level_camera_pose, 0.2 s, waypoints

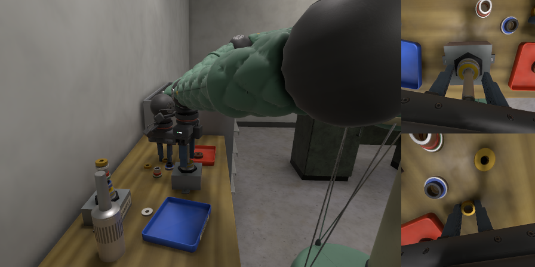R -134 402 819, 0 100 0, -95 0 31, 24. L -40 328 669, 0 100 -1, 31 1 95, 54. Camera 414, 0 34 94, 100 -1 0
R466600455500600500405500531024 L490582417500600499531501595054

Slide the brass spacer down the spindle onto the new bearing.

R466600455500600500405500531000 L490572417500600499531501595054
